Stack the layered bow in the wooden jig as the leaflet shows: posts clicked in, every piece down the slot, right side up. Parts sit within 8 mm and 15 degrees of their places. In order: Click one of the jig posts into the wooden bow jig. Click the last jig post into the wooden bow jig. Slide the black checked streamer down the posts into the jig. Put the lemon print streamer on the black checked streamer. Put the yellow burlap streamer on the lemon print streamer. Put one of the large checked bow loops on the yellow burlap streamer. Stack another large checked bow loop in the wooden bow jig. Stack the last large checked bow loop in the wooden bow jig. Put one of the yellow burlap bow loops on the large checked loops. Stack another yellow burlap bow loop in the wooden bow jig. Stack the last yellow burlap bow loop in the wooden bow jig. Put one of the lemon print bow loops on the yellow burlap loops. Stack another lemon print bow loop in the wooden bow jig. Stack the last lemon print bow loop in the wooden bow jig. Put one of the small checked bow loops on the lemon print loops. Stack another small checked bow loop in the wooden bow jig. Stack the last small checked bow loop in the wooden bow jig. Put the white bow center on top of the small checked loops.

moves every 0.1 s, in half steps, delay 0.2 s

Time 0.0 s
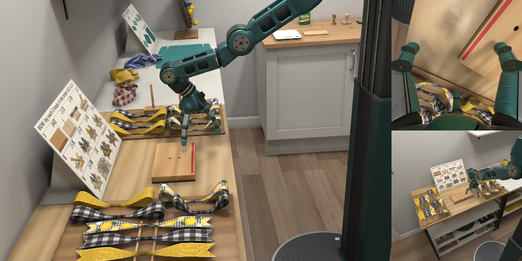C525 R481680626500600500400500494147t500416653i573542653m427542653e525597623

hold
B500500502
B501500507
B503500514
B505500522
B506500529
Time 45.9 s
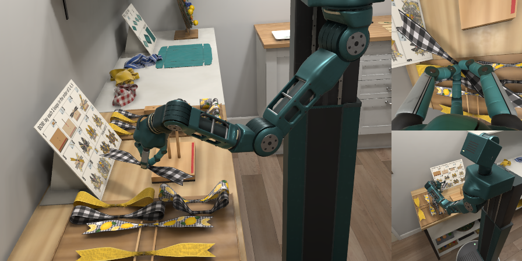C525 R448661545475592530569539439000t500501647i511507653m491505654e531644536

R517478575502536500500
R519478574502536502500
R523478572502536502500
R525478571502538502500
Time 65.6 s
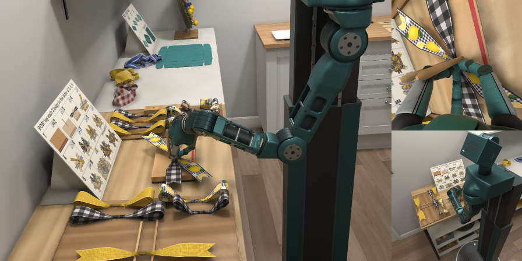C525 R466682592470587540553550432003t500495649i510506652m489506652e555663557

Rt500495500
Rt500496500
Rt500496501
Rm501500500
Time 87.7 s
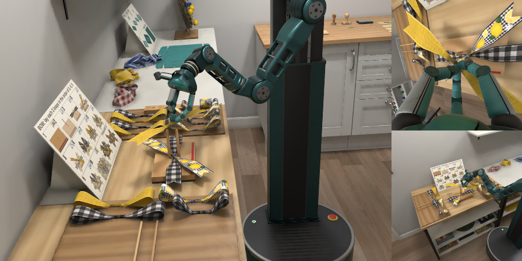C525 R466653600468586459554551567000t500501647i510506654m490506654e542654654

R501512496502498500500
R501520496504498499500
R500524498
R500534500
R502542500
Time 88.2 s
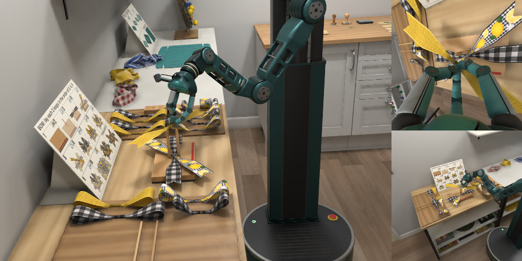C525 R466655600469586460553550568000t500501647i510506654m490506654e542654654

R502546500
R500556498i470483476
R498552498
R500550498
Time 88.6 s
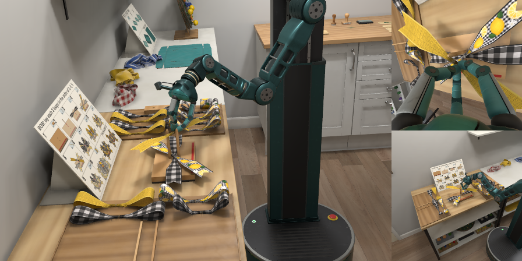C525 R466663600469587461553550568000t500501647i510506654m490506653e546656655

R500546498
R500542498
R500534498
R501526496
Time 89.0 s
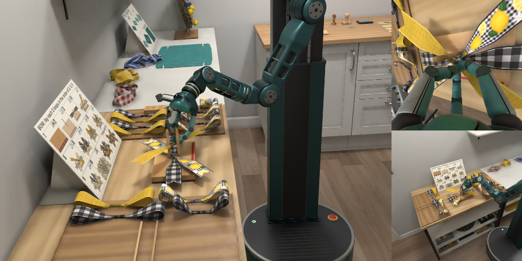C525 R466674600469587461553550568000t500501647i510506654m490506653e549659657

R501518496
R501512496
hold
hold
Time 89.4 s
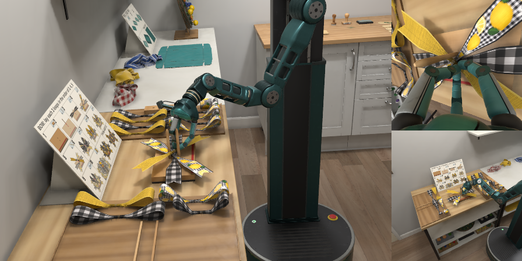C525 R466679600469587461553550568000t500501647i510506654m490506653e551660658

hold
R500500498
hold
hold
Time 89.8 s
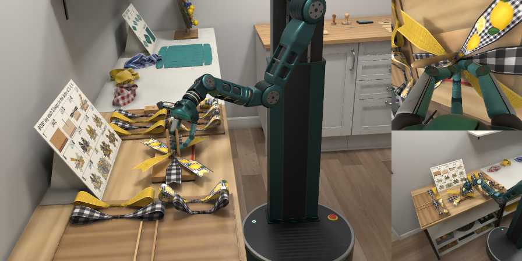C525 R466680600469587461553550568000t500501647i510506654m490506653e551660658

hold
R500500500
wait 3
Rt500509494i471483477m528484479
Rt500503497i479488484m520488485
Rt500491503i494496494m506497495
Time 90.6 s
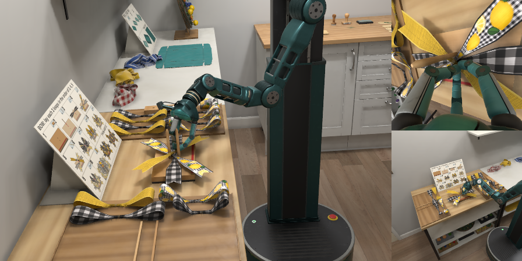C525 R466680600469587461553550568000t500501647i510506654m490506653e551660658

Rt500484505i503502498m496502499
Rt500484505i505503498m495503499
Rm495503500
Rt500494502
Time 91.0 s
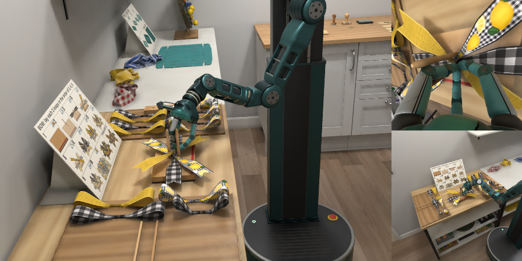C525 R466680600469587461553550568005t500491650i510506652m489506652e551660658

Rt500496501m499500500
Ri500500501
hold
hold
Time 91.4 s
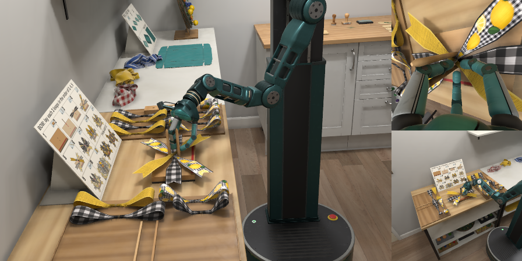C525 R466680600469587461553550568017t500484652i515509652m485509652e552660658

hold
hold
hold
Rt500499501
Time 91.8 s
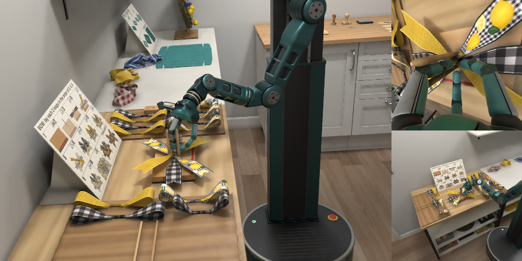C525 R466680600469587461553550568017t500483652i514508653m485508652e552660658

hold
hold
Rt500501500
R498500500
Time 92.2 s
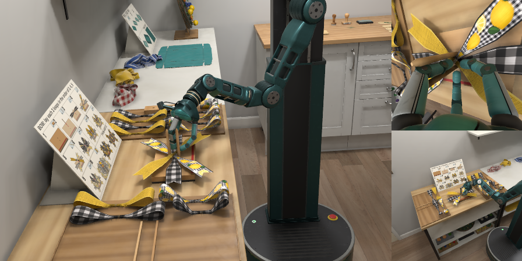C525 R466680600469587461553550568017t500482653i514508653m485508652e552660658

Rt500501499
hold
hold
hold
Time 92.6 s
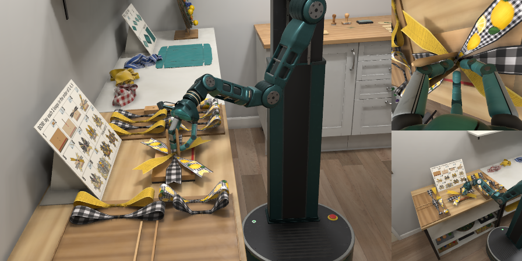C525 R466680600469587461553550568016t500484653i514508653m485508652e552660658

Rt500499500
hold
R498498500
R500488502t500498501
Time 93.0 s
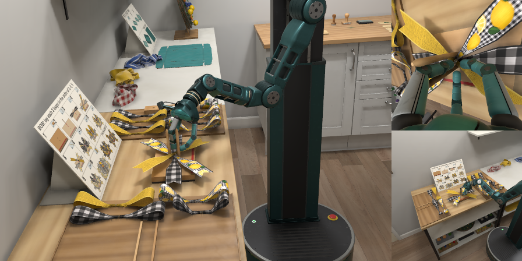C525 R466680600469587461553550568016t500484652i514508653m485508652e552660658

R503472505
R507448509
R512428514t500501500
R514416516500500500500t500501500
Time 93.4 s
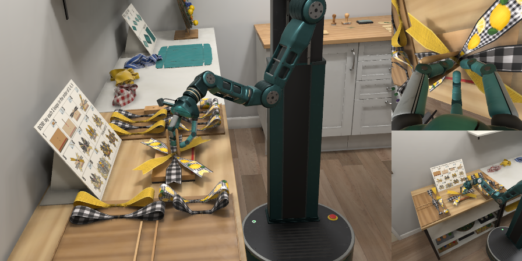C525 R467676601469587461553550568017t500483653i514508653m485508652e551660658

R512418514502500502500
R503434507513494508500
R490456498524486518500
R480480485538476530500
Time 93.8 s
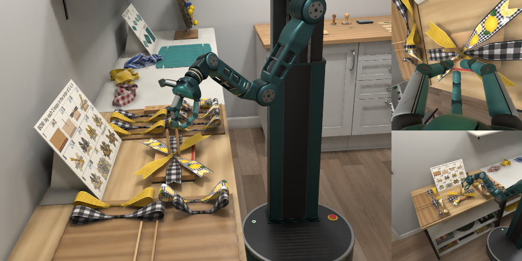C525 R469659604467586462552550569016t500484653i514508653m485508652e547658657

R472496473548470540500
R469494465554464545500
R470490459554462545500t500497500i502501500m498501501
R473482453552460545500t500496500i503502500m497502501
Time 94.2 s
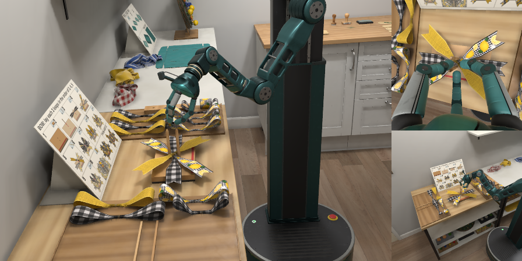C525 R464655601452585480527536589016t500484653i514508653m485508652e543653651

R478476448550458544500
R483470439549456546500m498501500
R488468433549454546500
R495466426549452546500
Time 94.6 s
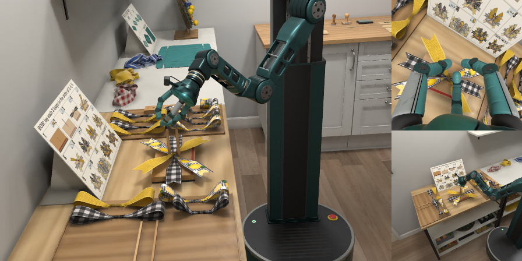C525 R458650591430571492491502600023t500480653i517510653m483510653e542649643

R503466419548452544500
R510464412546452544500
R519464408546450544500
R527466405544448541500
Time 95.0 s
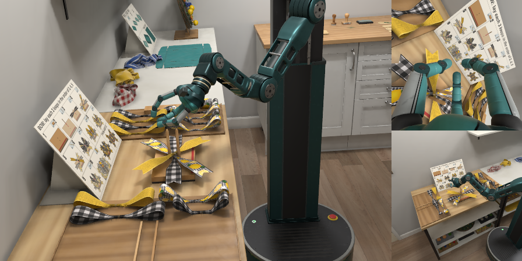C525 R457643574413548486465460585023t500480653i517510653m483510653e542645634

R536468402544446541500
R546472400542446541500
R554476399542446539500
R562480400542444539500
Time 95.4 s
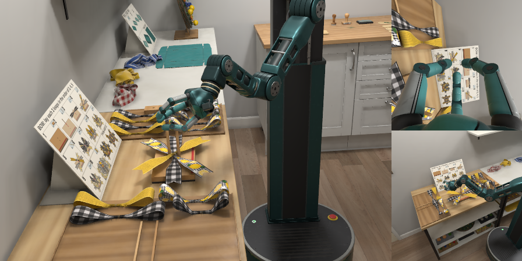C525 R463635553411528464457425550023t500480653i517510653m482510653e545640625

R570484404542444539500
R579492407540442539500
R585494410541442537500
R590500417541442535500
